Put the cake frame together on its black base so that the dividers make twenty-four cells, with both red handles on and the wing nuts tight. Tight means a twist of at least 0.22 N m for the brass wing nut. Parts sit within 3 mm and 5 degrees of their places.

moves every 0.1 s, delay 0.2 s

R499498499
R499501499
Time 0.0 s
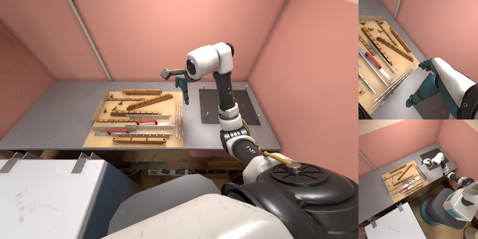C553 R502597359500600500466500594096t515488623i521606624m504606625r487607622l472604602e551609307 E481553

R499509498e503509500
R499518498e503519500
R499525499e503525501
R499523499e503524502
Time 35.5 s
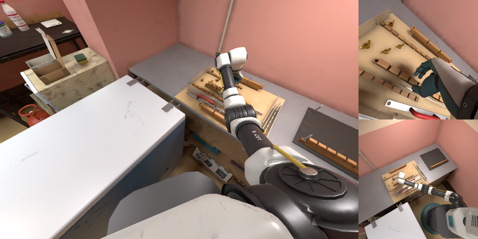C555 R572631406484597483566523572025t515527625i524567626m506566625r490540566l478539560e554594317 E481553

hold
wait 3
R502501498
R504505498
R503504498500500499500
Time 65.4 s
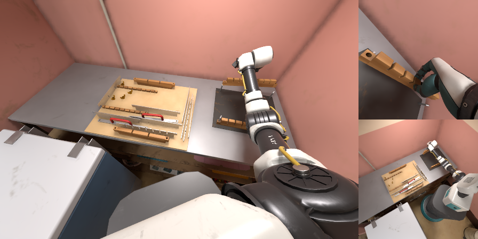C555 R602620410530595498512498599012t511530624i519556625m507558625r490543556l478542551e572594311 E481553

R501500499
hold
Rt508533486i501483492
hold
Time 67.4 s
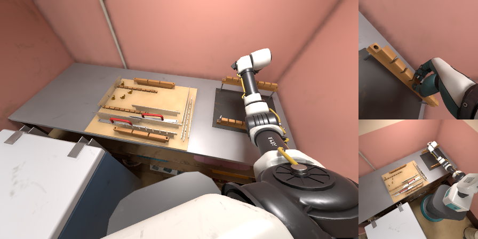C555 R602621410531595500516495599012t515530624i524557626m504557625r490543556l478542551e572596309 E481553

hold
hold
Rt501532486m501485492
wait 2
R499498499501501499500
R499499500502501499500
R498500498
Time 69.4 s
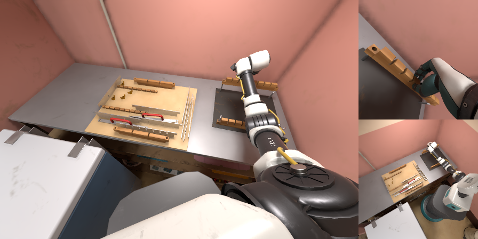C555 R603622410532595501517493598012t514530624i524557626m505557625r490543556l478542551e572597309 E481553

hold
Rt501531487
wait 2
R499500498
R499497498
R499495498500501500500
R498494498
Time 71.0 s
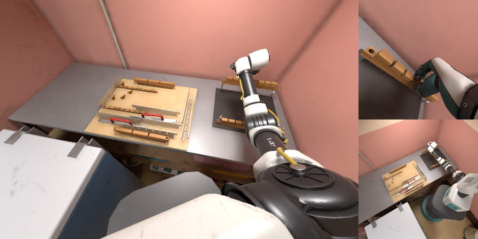C555 R602620409532595500520493598012t512530624i524556625m505558626r490543556l478542551e571597309 E481553

hold
hold
hold
hold
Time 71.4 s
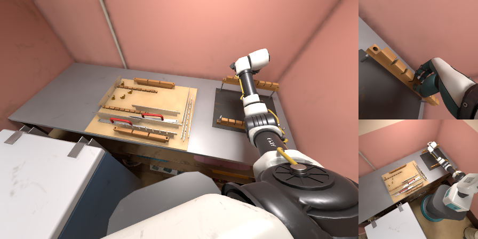C555 R602620410532595500520493598012t513530624i523556625m500556625r490543556l478542551e571597309 E481553

R498498499
R498500500t503532487i497482492
R498501501
R498500499
R497499497
R499498496
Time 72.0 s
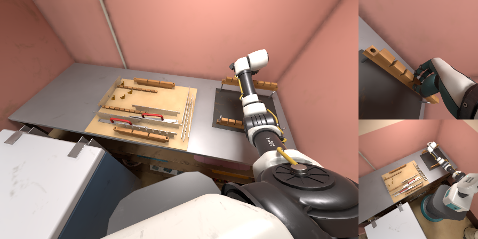C555 R602621410532595500520493598012t513529624i526555625m500556625r490543556l478542551e570597310 E481553

R501498496
R503498497t504534486m504484491
R502499499
R500498501
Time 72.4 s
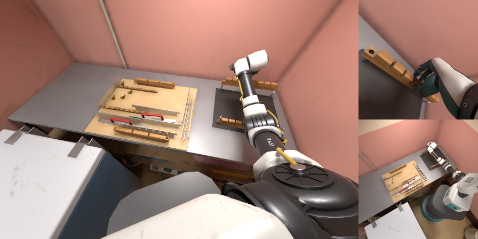C555 R602622409532595500520493598012t512529624i526555625m501556625r490543556l478542551e571597309 E481553

R498499501i493483492m501485492
R497499500
R497498499
R497497497
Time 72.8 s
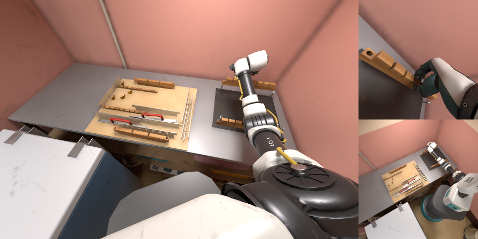C555 R602622410532595500520493598012t511529624i520555625m505557625r490543556l478542551e570597309 E481553

R498497495
R500499496
R502500499
R501500500500501500500
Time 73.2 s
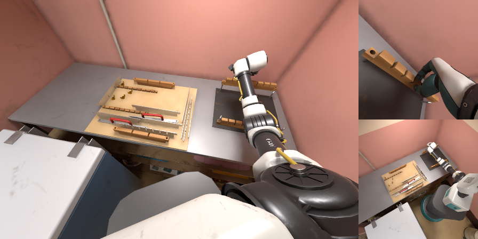C555 R601622410532595500520493598012t510529624i517555625m505557625r490543556l478542551e571598309 E481553

hold
Rt508533486i503483492
hold
hold
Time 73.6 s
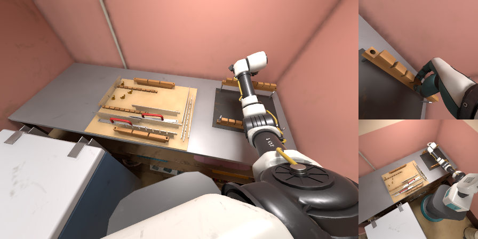C555 R602623410532595500521493598012t510529624i517555625m505557625r490543556l478542551e570597309 E481553

hold
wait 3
R499494498
R499492498
R500490498
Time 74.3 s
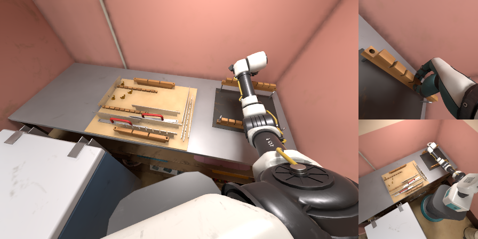C555 R602623410532595500521493598012t512529624i521555625m505557625r490543556l478542551e570598309 E481553

R500491498
R499491499
R499492499
R499495499500501500500
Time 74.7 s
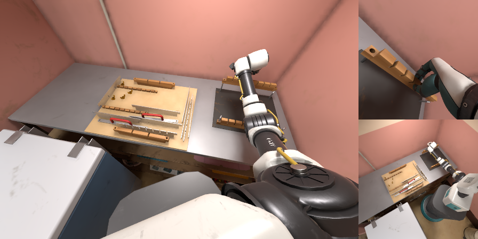C555 R602621410532595500521493598012t512529624i521555625m505557625r490543556l478542551e571597309 E481553

R499498499500502500500
R499500499499503500500
R499500499499503500500
R499501499499503500500
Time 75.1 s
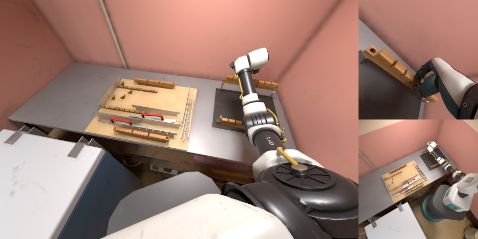C555 R602620410532595499523493597012t512529624i521555625m505557625r490543556l478542551e570596310 E481553

R499501498500503500500
hold
R499498498500501500500
Rt507534486i499484493
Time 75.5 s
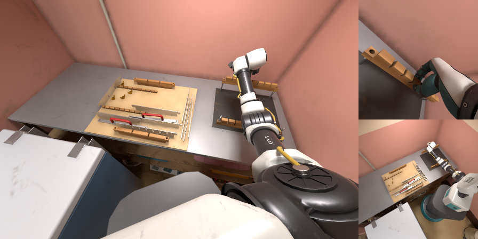C555 R602621410532595497527494596012t512529624i521555625m505557625r490543556l478542551e568596311 E481553

hold
hold
hold
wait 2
R499497499500500499500
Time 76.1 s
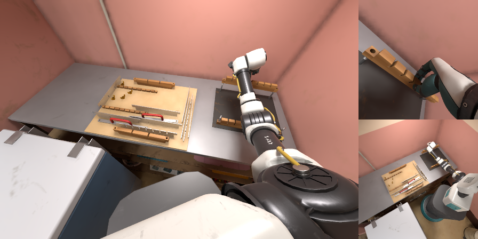C555 R602621410532595497527494596012t512529624i520556625m505557625r490543556l478542551e568596311 E481553

R499497499499500499500
R498497498499499498500
hold
R499497498499500499500
R499497499
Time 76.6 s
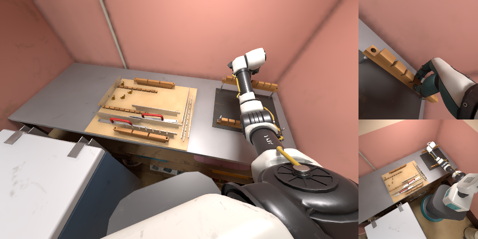C555 R602621410534594496526495596012t512529624i520556625m505557625r490543556l478542551e568596312 E481553

hold
hold
hold
hold
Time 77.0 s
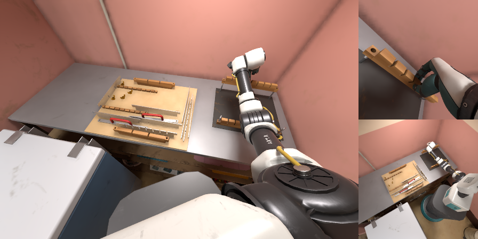C555 R602621410534594495526496596012t512529624i520556625m505557625r490543556l478542551e567595312 E481553

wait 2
R499497498500499499500
hold
R499498499500499499500
R499498500
R498498499
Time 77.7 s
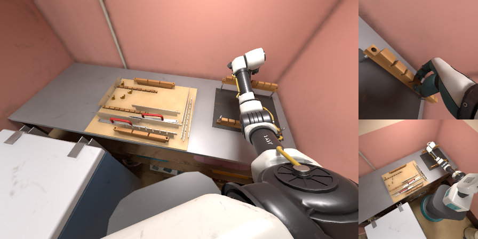C555 R602621410534594496525495597012t512529624i520556625m505557625r490543556l478542551e567596312 E481553

R497498497
R499499496
R501498496
R502498497
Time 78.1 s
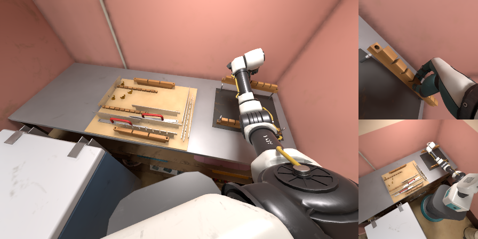C555 R602622410535594496525495597012t514529624i520556625m505556625r490543556l478542551e567596312 E481553

R501498499t504534485m500486492
R500498501
R499498501
R497498500
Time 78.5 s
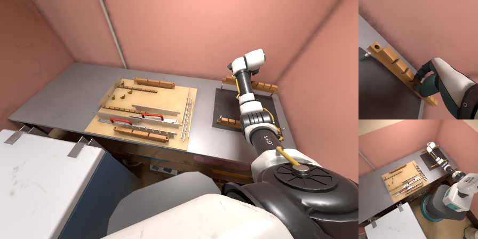C555 R602622410535594495525495597012t514529624i520556625m507556625r490543556l478542551e568596311 E481553

hold
R497498497
R498498496
R500499497t503534486m498485492
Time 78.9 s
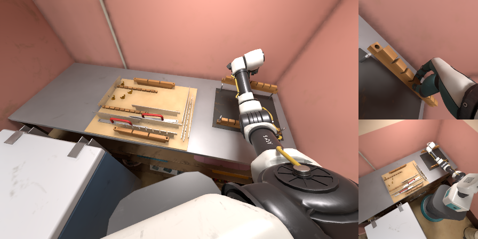C555 R602622410535594495525495597012t514529624i520556625m507556625r490543556l478542551e567596312 E481553

R501499499
Ri500483493m497484491
hold
Ri499484494
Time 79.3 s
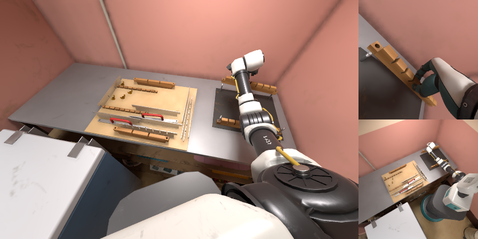C555 R602623410535594495525495597012t515529624i521556625m509556625r490543556l478542551e567596311 E481553

Ri498485494m499486492
hold
hold
Rt502533486m501487493
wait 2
R500497498500497499500
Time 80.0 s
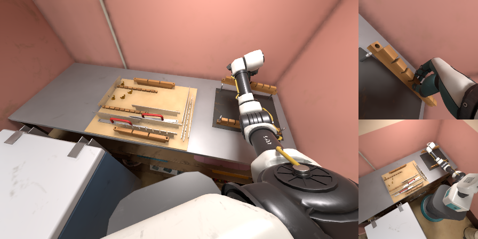C555 R602623410535594496525495597012t515530624i523557626m505556625r490543556l478542551e567596311 E481553

R500497497500495499500
R500497497500494500500
R500498497500494500500
R499500499
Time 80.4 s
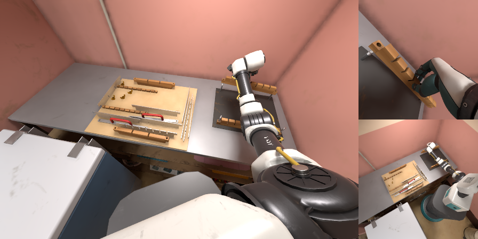C555 R602623410536593497521495598012t515530624i523557626m505556625r490543556l478542551e568597311 E481553

R499502500t499533486m500486493
R498502499500499500500
R497502497
R498501496
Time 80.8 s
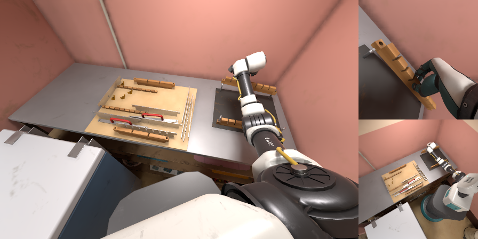C555 R602624410536593498517495598012t516530624i523558626m506556625r490543556l478542551e569597310 E481553

R500500496
R502498497
R502498498
R501498500t498532486i497482492m499485491
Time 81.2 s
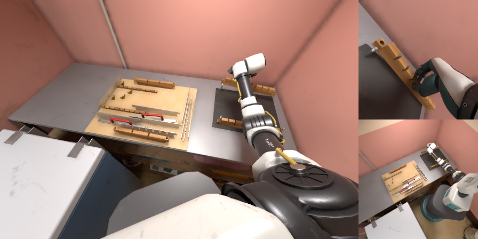C555 R602626409535593499516495599012t516530624i523558626m506557626r490543556l478542551e570598309 E481553

R499498501
R497498500
R496499499t498532486i497483493m501487493
R498500498
